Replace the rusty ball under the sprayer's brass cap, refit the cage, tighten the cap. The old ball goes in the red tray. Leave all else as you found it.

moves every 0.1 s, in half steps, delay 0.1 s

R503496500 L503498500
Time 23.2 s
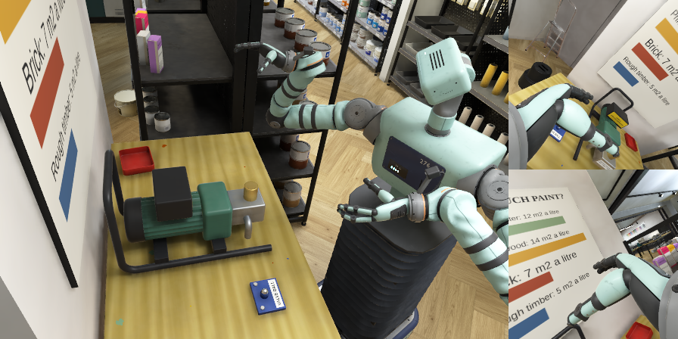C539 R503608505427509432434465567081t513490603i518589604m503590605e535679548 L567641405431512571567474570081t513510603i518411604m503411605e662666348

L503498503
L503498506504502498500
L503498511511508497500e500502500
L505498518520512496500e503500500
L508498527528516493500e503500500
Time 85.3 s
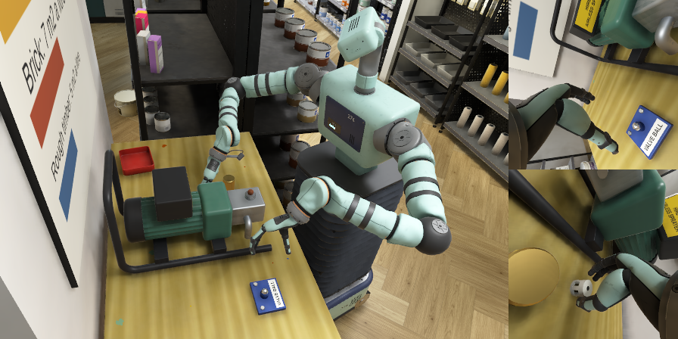C539 R471730503464593511475502403042t512512605i520567606m505566606e494677594 L525696407496593464599507508081t513508604i520415605m506413605e620666400

R530432482500492494500i500499500 L500524494504504498500t500495500i500505500m500505500
R536424473500488492500 L501524493506504497500t500496500i500505500m500505500
R537420466499486489500t501501500m500499500 L501524493504504498500t500496500i500504500m500505500
R539418463499482486500 L501524493504504498500t500496500i500505500m500505500
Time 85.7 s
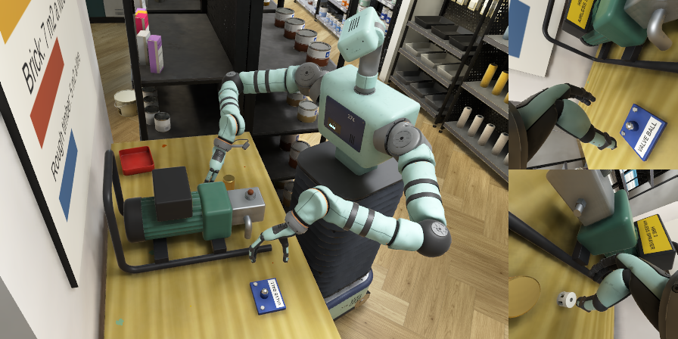C539 R478715499468594509481503402042t512512605i520566606m505566606e491670591 L525703405497595468600504504070t513502605i520420605m505418605e621668400

R541418461499482486500i500499500 L501524493507506498500t500496500i500505500m500505500
R542420460498482487500 L501524496506506500500t500496500i500504500m500505500
R543426458496482486500t500501500m500499500 L501524496504504498500t500496500i500504500m500505500
R549438455498480485500i500499500 L500524494506504497500t500496500i500505500m500505500
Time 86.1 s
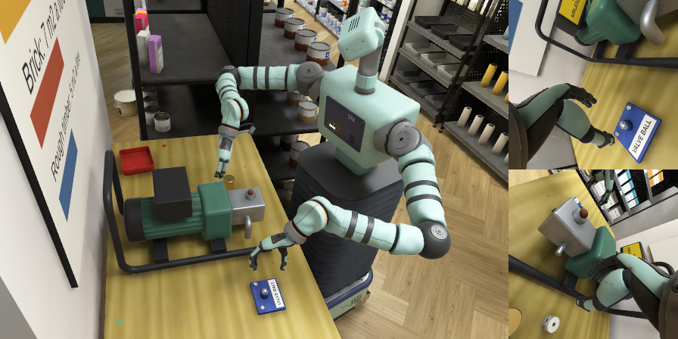C539 R487697490476597504495503400040t513513605i520565606m505565606e488661583 L525709403497596472600503500060t513497605i519426605m505424605e622671401

R556454448499480486500 L500524494506504497500t500496500m500505500
R561474439498482487500 L500522494504504498500t500496500i501505500m500505500
R565488435498482487500t500501500i500499500m500499500 L501522493504506498500t500496500i501505500m500505500
R561494442498482487500 L501520493504504498500t500496500i500505500m500505500
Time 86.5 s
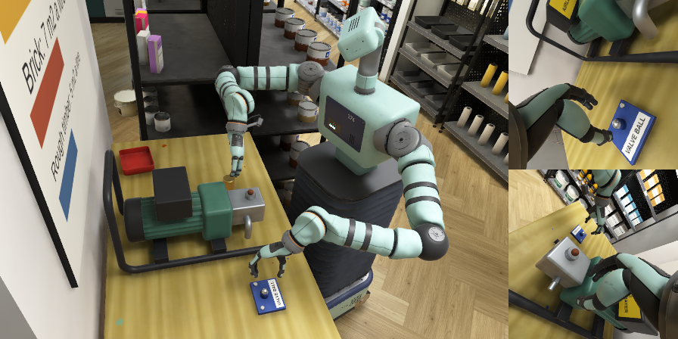C539 R499688478486599501510502401039t513514605i520565606m505565606e487656571 L525715402498597476600501497050t513493605i520431605m505430605e622673401

R553496451498486490500 L501516496503504500500t500496500m500505500
R538498467498490493500 L500510500t500496500
R525498482498494496500 L499504501501502499500t500496500i500501500
R512496492 L500500503501500499500i500503500m500502500
